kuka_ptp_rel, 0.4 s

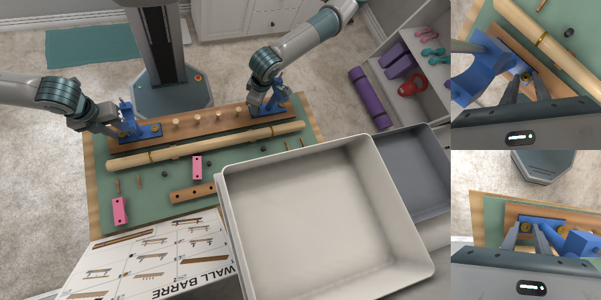R joints 77 50 -90 122 -99 76 71, 499 -194 65, 0 17 -98, -1 98 17, 36. L joints 83 54 -98 122 -104 90 -63, 498 316 67, 0 17 -98, 75 -66 -12, 35. Torso joints 655. Base. Camera 838 16 772, -27 18 -95, 25 96 11

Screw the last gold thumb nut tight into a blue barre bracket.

R: PTP_REL {A1 2.11, A2 0.03, A3 -1.96, A4 0.09, A5 0.83, A6 -1.07, A7 -44.47}
L: PTP_REL {A1 -0.88, A2 0.13, A3 1.89, A4 0.22, A5 0.16, A6 1.29, A7 47.16}
SET_torso({t1 -4.5})
